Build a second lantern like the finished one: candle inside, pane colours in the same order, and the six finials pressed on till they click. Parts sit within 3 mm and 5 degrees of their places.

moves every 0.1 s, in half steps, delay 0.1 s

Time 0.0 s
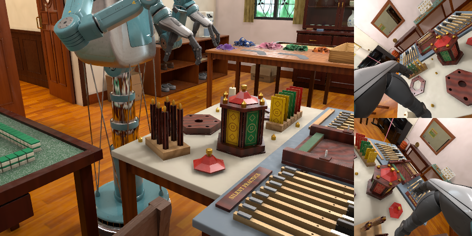C520 R507547530500600500592500460096t515488623i521606624m504606625e417526534 L532547631500600500408500540096t515512623i521394624m504394625e494551688

hold
B500500497
B499500489
B497500477
B495500465
B494500455
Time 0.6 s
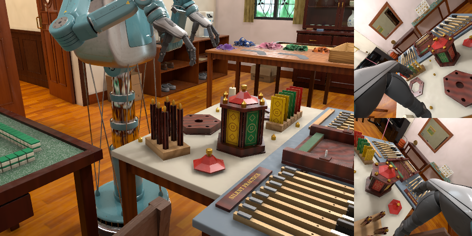C520 R498547526500600500589500454096t515488623i521606624m504606625e408526536 L529547625500600500411500546096t515512623i521394624m504394625e495551684

B493500446
B492500438
B492500431
B491500426
B491499424
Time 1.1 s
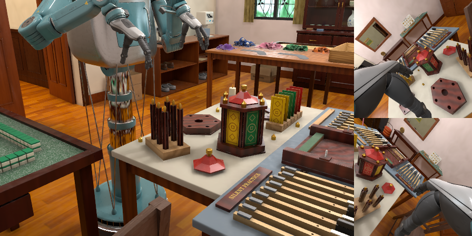C520 R460547516500600500576500434096t515488623i521606624m504606625e376526547 L515547605500600500425500566096t515512623i521394624m504394625e496551671

B490499423
B490500423
B491501425
B492500429
B492500435
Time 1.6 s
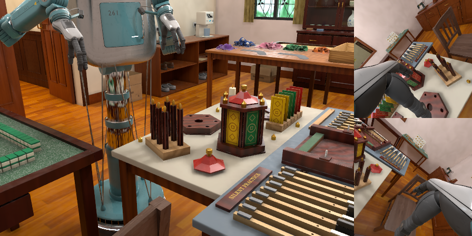C520 R411547517500600500552500414096t515488623i521606624m504606625e343526570 L490547585500600500448500586096t515512623i521394624m504394625e492551654

B493500443
B494500452
B495500462
B496500472
B498500483
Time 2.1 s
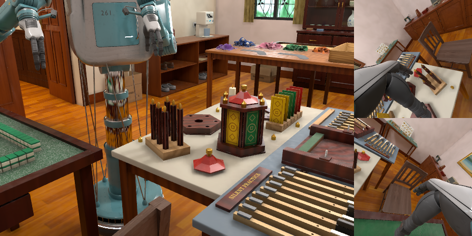C520 R387547523500600500538500408096t515488623i521606624m504606625e327526588 L476547578500600500462500592096t515512623i521394624m504394625e489551646

hold
hold
hold
hold
hold
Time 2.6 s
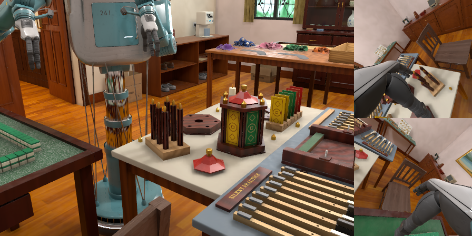C520 R387547523500600500538500407096t515488623i521606624m504606625e326526589 L476547578500600500462500593096t515512623i521394624m504394625e488551645

R500502500 L500502500
R500510500e500510500 L500510500e492512500
R500526500e499524498 L500526500e484528500
R500540500e499538498 L500540500e482544501
R499552498e498546501 L499550498e483550505
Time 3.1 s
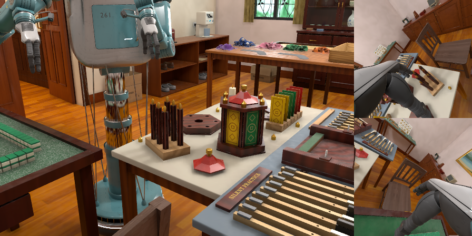C520 R387552523500600500538500407096t515488623i521606624m504606625e326530589 L476552578500600500462500593096t515512623i521394624m504394625e486557646

R499554498e498546501 L499554498e485552506
R500552500e498544499 L500552500e489550505
R501546502e498544499 L500544500e490548501
R500544500e498542499 L500544500e489546499
R500542500e499542496 L500542500e489546497
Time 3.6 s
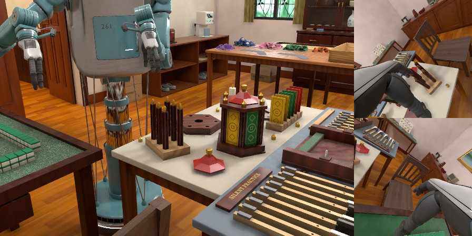C520 R387566523500600500538500407096t515488623i521606624m504606625e325542589 L476565577500600500462500593096t515512623i521394624m504394625e483570647

R500544500e497542497 L500544500e489548499
R500542500e497542497 L500544500e487546497
R500540500e497540497 L500542500e485546498
R500534500e497538495 L500534500e485542491
R500522500e496530493 L500524500e492534486
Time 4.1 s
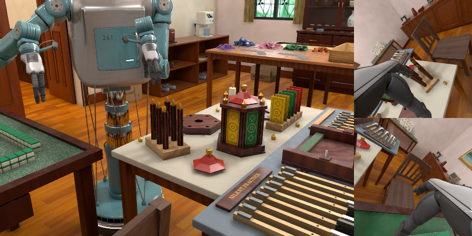C520 R387576523500600500538500407096t515488623i521606624m504606625e324553588 L476576578500600500462500593096t515512623i521394624m504394625e479582646

R500506500
hold
hold
hold
hold
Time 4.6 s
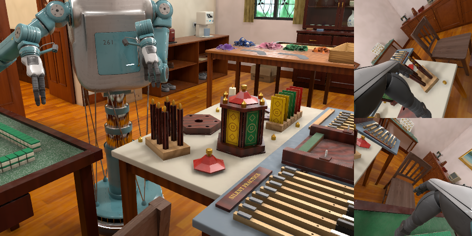C520 R387577523500600500538500407096t515488623i521606624m504606625e324554587 L475577578500600500462500593096t515512623i521394624m504394625e479584645

R500502500 L511502503502496499500t500499500i500501500m500502500
L525504510502492499500t500493501i500507501m500507500
L548506516500486500500t500489501i500512501m500512500
L568510524500482500500t500486501i500514501m500512500
L589512531500476500500t500487500i500512500m500512500
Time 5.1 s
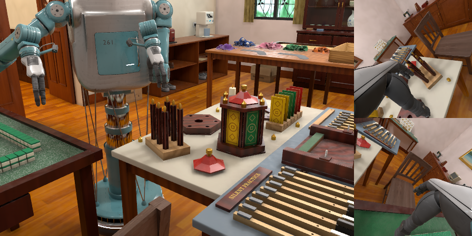C520 R387577523500600500538500407096t515488623i521606624m504606625e324555587 L485579581500600501454499589081t515502624i521406626m504404625e482585647

L600514536500472500500t500495501i500503500m500502500
L605514539500468500500t501476499i500515500m500509500e544508534
L605512539500468500500t500496500i500503500m500504500e546506533
L606514541500468500500m500505500e540506533
L604514543499468498500e533506533
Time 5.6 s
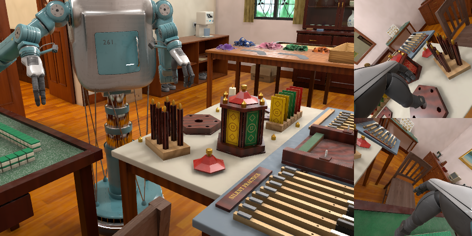C520 R387577523500600500538500407096t515488623i521606624m504606625e324554587 L511582590499600500432499573057t516487625i521417626m504414625e492587656

L599514548501468498500e529504534
L599514553501468498500t500502500e530502538
L596516560500466500500e549498551
L591516565500466500500e555496560
L587514570500466500500e537496556
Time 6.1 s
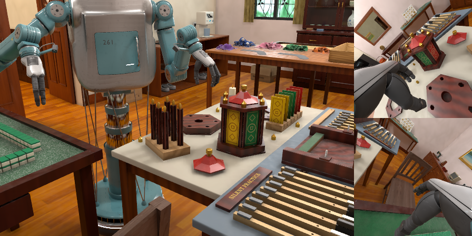C520 R387577523500600500538500407096t515488623i521606624m504606625e324554587 L537586605499600500413499550062t515491625i521415625m504414625e503588668

L582514576500466500500
L575516582501466498500
L570516587501466498500
L563514591502466499500
L554514597500466500500
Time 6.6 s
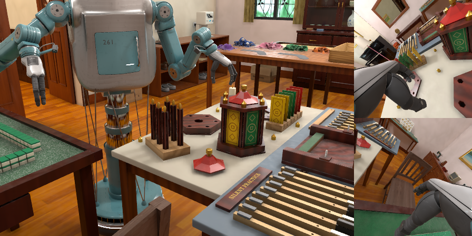C520 R387577523500600500538500407096t515488623i521606624m504606625e324554587 L556590627499600500402499521062t515491625i521415625m504414625e505588680

L547516601500466500500
L541514603501468498500
L536514606502468499500
L534514607502468499500e483494552
L532516607502468499500e486490557
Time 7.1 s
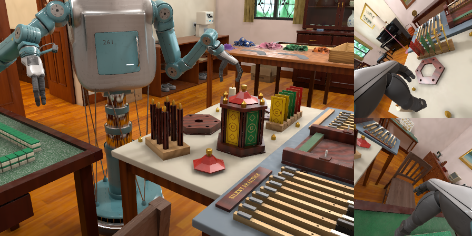C520 R387577523500600500538500407096t515488623i521606624m504606625e324554587 L567593654499600499400499492062t515491625i521415625m504414625e500587692

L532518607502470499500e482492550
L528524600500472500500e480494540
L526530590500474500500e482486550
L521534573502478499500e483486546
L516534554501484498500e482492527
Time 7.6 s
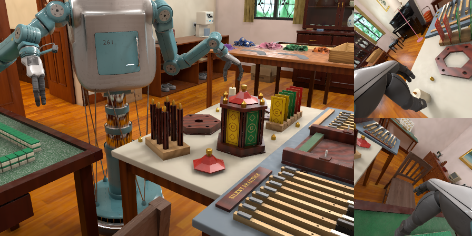C520 R387577523500600500538500407096t515488623i521606624m504606625e324554587 L575600678499600500405499468062t515491625i521415625m504414625e496584705

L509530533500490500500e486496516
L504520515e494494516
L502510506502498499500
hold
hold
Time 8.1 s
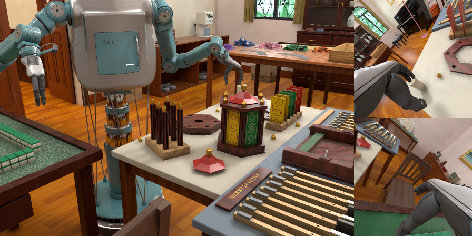C520 R387577523500600500538500407096t515488623i521606624m504606625e324554587 L576605683499600500407499464062t515491625i521415625m504414625e494583708

hold
L505494503500498500500
L511488510500494500500
L521480517500488500500
L529476523500480500500
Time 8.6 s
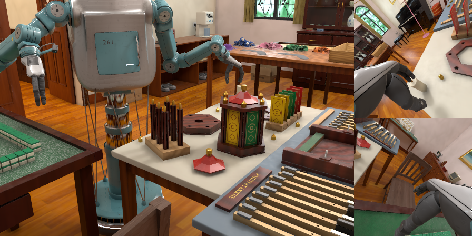C520 R387577523500600500538500407096t515488623i521606624m504606625e324554587 L578602685499600500409499460062t515491625i521415625m504414625e497583707

L537482530500476500500
L539494531500476500500
L534510528500478500500
L526522522500484500500
L516524512500490500500
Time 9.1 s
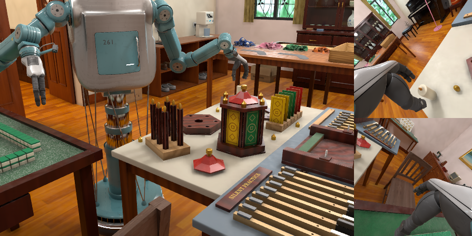C520 R387577523500600500538500407096t515488623i521606624m504606625e324554587 L587602692499600499418499443062t515491625i521415625m504414625e504582704

L508516506
L502508501
hold
hold
hold
L500520500t500496500i500505500m500505500
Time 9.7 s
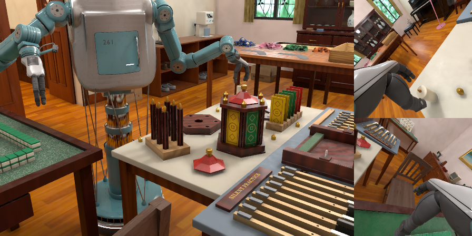C520 R387577523500600500538500407096t515488623i521606624m504606625e324554587 L588605693499600500419499441062t515491625i521415625m504414625e504582703

L499540502
L499550502t500496500m500505500e482506501
L500548500t500496500i500505500m500505500e484504502
L500538500t500496500i500505500m500505500
L500526500t500496500i500505500m500505500
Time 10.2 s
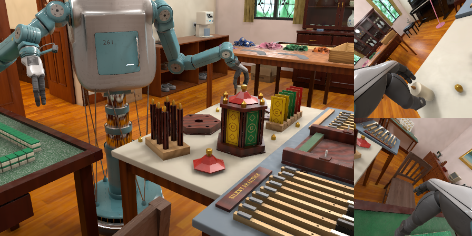C520 R387577523500600500538500407096t515488623i521606624m504606625e324554587 L588615693499600500419499441051t515487625i521421626m504421625e501584703

L500512500t500496500i500505500m500505500
Lt500496500i500505500m500505500
Lt500496500i500505500m500505500
Lt500496500i500505500m500505500
Lt500495500i500506500m500505500
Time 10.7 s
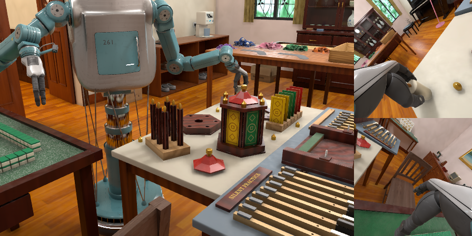C520 R387577523500600500538500407096t515488623i521606624m504606625e324554587 L588617693499600500419499441037t516481625i521429626m504429625e500584703

Lt499495500i500506500m500505500
Lt499495500i500506500m500505500
L499496498t500498500i500502500m500501500
L498488494t501491498i500505498m500502499
L496474486t502483496i499510497m500504498
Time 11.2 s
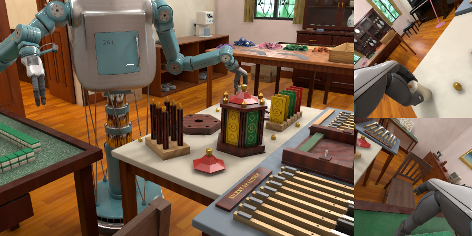C520 R387577523500600500538500407096t515488623i521606624m504606625e324554587 L587617693499600500419499441032t515479625i521433626m504433626e500584703

L493458473499504498500t502478494i499513496m500506497
L488450454500506500500m500507497
L483452434500508500500t502479495i500515496m500508498
L477460419500510500500m500508498
L474472408500512500500
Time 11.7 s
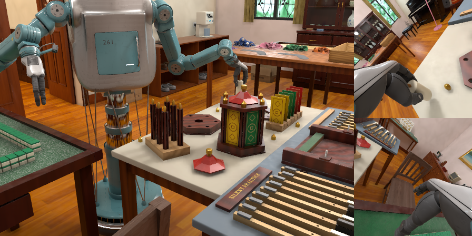C520 R387577523500600500538500407096t515488623i521606624m504606625e324554587 L584606681500600500416500445029t515477624i521433626m504433625e503585698

L470482400501514502500e516506465
L469490398501514502500e513506463
L465492399500514500500e508506459
L461494399498514501500e504508453
L458496402498514501500e502508454
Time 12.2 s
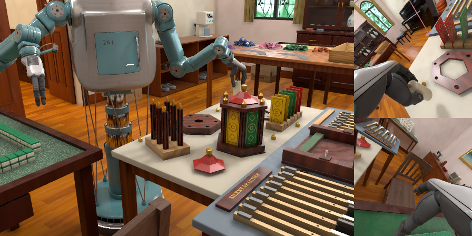C520 R387577523500600500538500407096t515488623i521606624m504606625e324554587 L576602656500600500410500456028t515477625i522434626m504434625e506586688

L454496404500514500500e500506452
L449494406500514500500e491506449
L441494410498514501500e480508441
L438496413498514501500e477508444
L435496416501514502500e479504450
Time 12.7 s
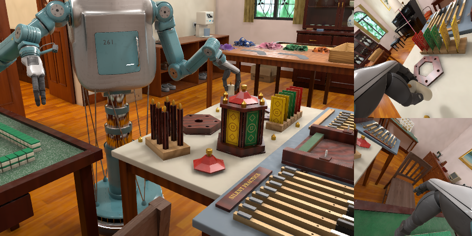C520 R387577523500600500538500407096t515488623i521606624m504606625e324555587 L563601631500600500406500467028t515477625i522434626m504434625e503588674

L429496419501514502500e480500456
L424496423500514500500e472502456
L423496425498514501500e461502454
L421498428498514501500e452500452
L422504431500512500500
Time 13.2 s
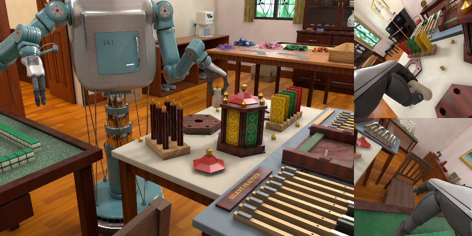C520 R387577523500600500538500407096t515488623i521606624m504606625e324554587 L543600610500600500402500479028t515477625i522434626m504434625e494589662

L426510437500512500500
L438518446501510502500e474498480
L452524459499508502500e487500489
L468524473498506501500
L482520486
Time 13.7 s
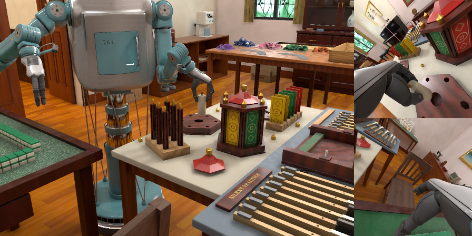C520 R387577523500600500538500407096t515488623i521606624m504606625e324555587 L527604597500600500401500488028t515477625i522434626m504434625e488588657

L492512494
hold
hold
hold
L500500500
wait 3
L500504500
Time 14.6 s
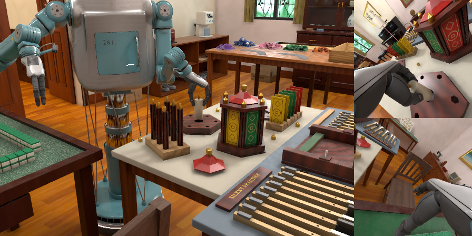C520 R387577523500600500538500407096t515488623i521606624m504606625e324555587 L526606595500600499401500489028t515477625i522434626m504434625e487589658

L500508500502500501500
L502516499
L502520499
L501522502
L501524502
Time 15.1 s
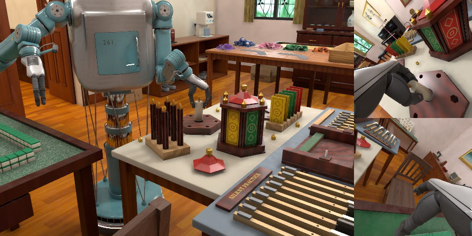C520 R387577523500600500538500407096t515488623i521606624m504606625e324555587 L526610595499600501401499489028t515477625i522434626m504434625e486589659

L500526500
L500526500
L500520500
L500514500
L500508500
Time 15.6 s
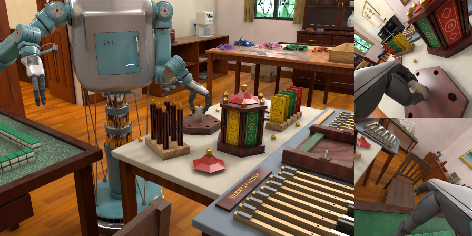C520 R387577523500600500538500407096t515488623i521606624m504606625e324555587 L526616595499600501401499489028t515477625i522434626m504434625e485589660

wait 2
L500504500t501489498i499507498m501504499
L500502500t500499500i500501500m500501500
Lt500501500i500499500m500499500
Lt500501500i500498500m500498500
Lt500501500i500498500m500497500
Lt500502500i500497500m500497500
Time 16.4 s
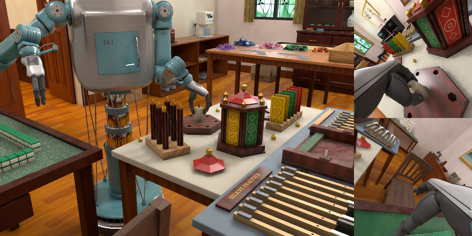C520 R387577523500600500538500407096t515488623i521606624m504606625e324555587 L526616595499600500401499489033t515480625i522432626m504432626e485589660

Lt500508500i500490500m500491500
Lt500508500i499489500m500490500
Lt500505500
hold
Lt500499500
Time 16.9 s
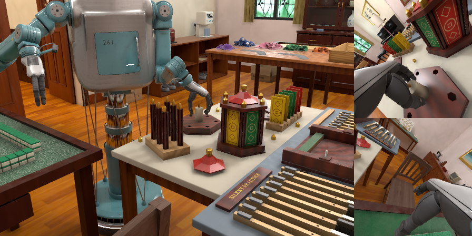C520 R387577523500600500538500407096t515488623i521606624m504606625e324555587 L526616595499600501401499489051t515487625i521421626m504421626e485589660

L500492500
L500478500
L500460500
L500444500
L500440500e517492479
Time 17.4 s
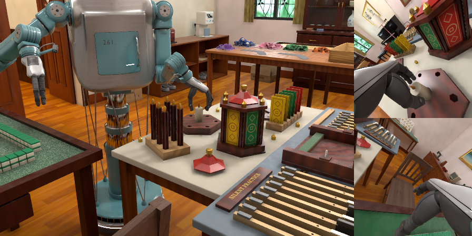C520 R387577523500600500538500407096t515488623i521606624m504606625e324555587 L526608595499600500401499489050t515486625i521420626m504421626e486589658

L500452500e511494480
L500470500e500496485
Le494498491
hold
hold
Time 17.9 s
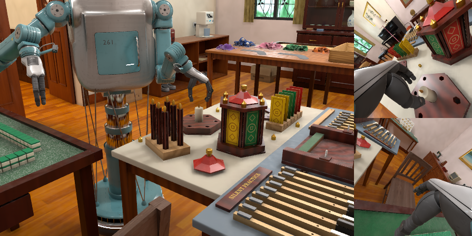C520 R387577523500600500538500407096t515488623i521606624m504606625e324554587 L526601595499600501401499489050t515486625i521420626m504421626e487588655

hold
Lt500505501i499493501m500508497
Lt500515501i497484501m501524482
Lt500522499i495478498m502532463
Lt500521497i495481496m502525457
Li497489497m502513470
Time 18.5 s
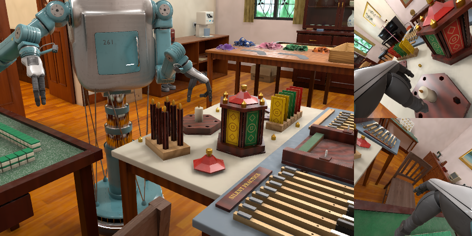C520 R387577523500600500538500407096t515488623i521606624m504606625e324554587 L526601595499600501401499489065t515505625i517399625m505453592e487588655

Lm501504487
Lm500502493
Lm500500495
L500496500500502500500t500490501i499505501
L497490497500506500500t500484502i499510502
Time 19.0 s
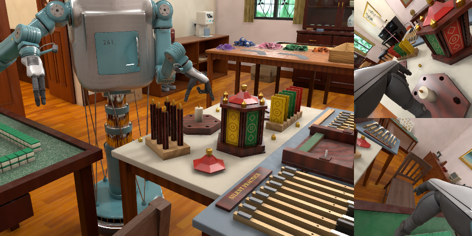C520 R387577523500600500538500407096t515488623i521606624m504606625e324554587 L526601595499600501401499489069t515510623i515395624m506456575e487588655

L494480493500510500500t500484501i499511501e496498493
L491468488498518501500t500487500i500513500e493498489
L487460483496526501500t500489500i500512500e499498490
L482460480496534499500t500493500i500512500
L481466476496538499500t500493500i500512500
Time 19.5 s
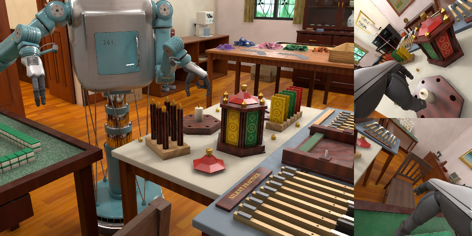C520 R387577523500600500538500407096t515488623i521606624m504606625e324555587 L523593592499600499400499508039t515489624i515415625m506456574e487587653

L481472474496538501500i500505500e520498497
L481476474496538501500i500504500e529496499
L479480476496540501500t500497500e529498501
L479484476497540503500i501506500m500500499e523498500
L479486476497540503500t501500500i500501500m500501500
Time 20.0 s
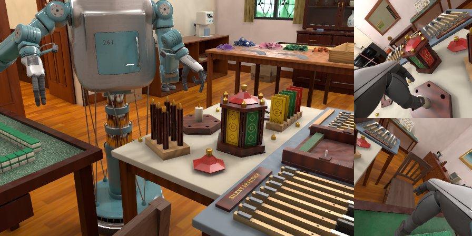C520 R387577523500600500538500407096t515488623i521606624m504606625e324555587 L518587585497600496410499543030t515484624i515423625m506456574e493587652

L481486474497540503500t500499500
L481486474497540503500
L481486474497540503500e535492499
L481490474497540503500m500499500e559488503
L481490474497540503500e569484505
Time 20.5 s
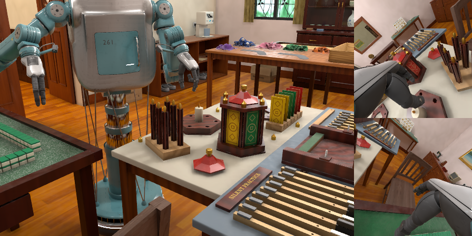C520 R387577523500600500538500407096t515488623i521606624m504606625e324554587 L512584578494600495431499572029t515483624i515423625m506457574e501585652

L481490476497540503500e563482502
L481490476497538505500e543482497
L481492474499538504500
L481490474497540505500
L481490474497540505500
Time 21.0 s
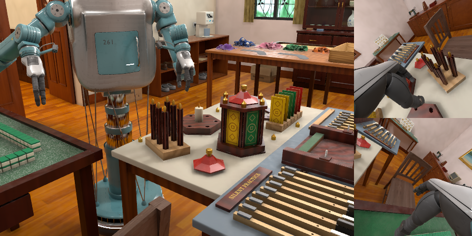C520 R387577523500600500538500407096t515488623i521606624m504606625e324554587 L507581572489599496461499592029t515483624i515423625m506456574e511580650

L481492474499540504500
L481492474499540504500
L481492474499540504500
L481492474499540504500
L480492472499540504500
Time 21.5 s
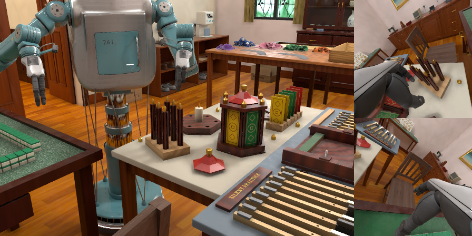C520 R387577523500600500538500407096t515488623i521606624m504606625e324554587 L502579565485599501496499600029t515483624i515423625m506456574e514576644

L481494474499538504500
L481494474499538504500
L480496472499540504500
L480500472501540504500
L479504475501536504500
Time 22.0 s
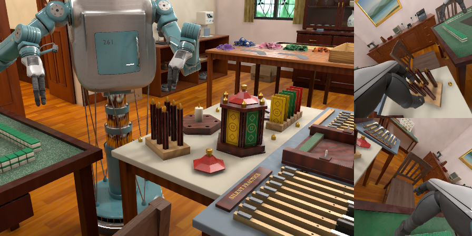C520 R387577523500600500538500407096t515488623i521606624m504606625e324554587 L497578558483598507532499595029t515483624i515423625m506456574e516570636

L482510478501532504500e510476477
L487516483501526502500e514480484
L493520489501518502500e510486489
L494516493501512502500
L497510497
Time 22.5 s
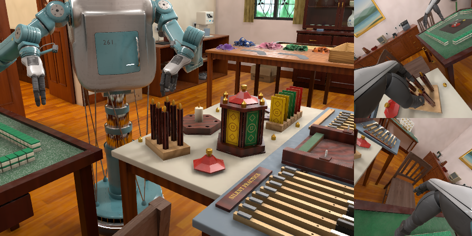C520 R387577523500600500538500407096t515488623i521606624m504606625e324554587 L493582554482598511551499586029t515483624i515423625m506456574e518566632

hold
hold
hold
L498516501t500498500i500502500
L498534501t500495500i500505500
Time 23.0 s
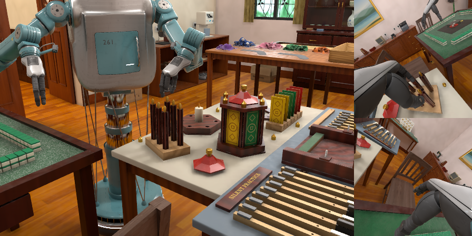C520 R387577523500600500538500407096t515488623i521606624m504606625e324554587 L493583554482598511551499586029t515483624i515423625m506456574e517567632

L498546501
L500544500t500495500i500505500
L500534500t500496500i500505500
L500522500t500496500i500505500
L500510500t500496500i500505500
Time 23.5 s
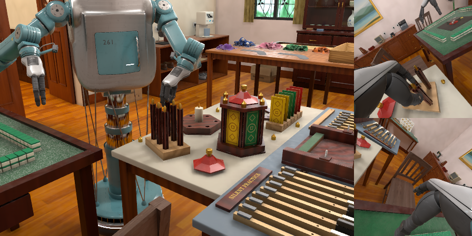C520 R387577523500600500538500407096t515488623i521606624m504606625e324554587 L493593554482598511551499586019t515477624i515430625m506456574e516570635

Lt500496500i500505500
Lt500496500i500505500
Lt500495500i500505500
Lt500495500i500505500
Lt500495500i501506500
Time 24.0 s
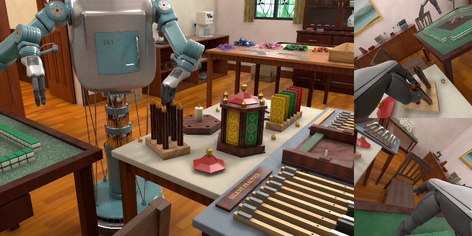C520 R387577523500600500538500407096t515488623i521606624m504606625e324554587 L493593554482598511551499586010t515471625i515436626m506456574e516570635

Lt500498499i501503499
L500496500t500494498i501507498m500500498
L500490500t501492497i501508497m500500497
L501476502t501490498i501508498
L503458503t501491498m500500497
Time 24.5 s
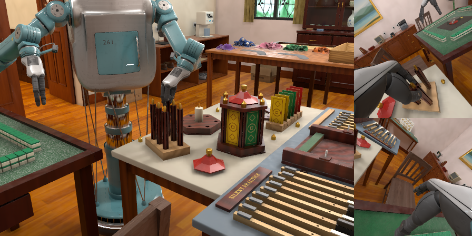C520 R387577523500600500538500407096t515488623i521606624m504606625e324554587 L493591554482598511551499586009t515471624i516438625m506456572e516569635

L509440510i501508498m500500497
L515426519m500500497
L525420533500502500500
L535422547m500500497
L547430560500502500500e558474526
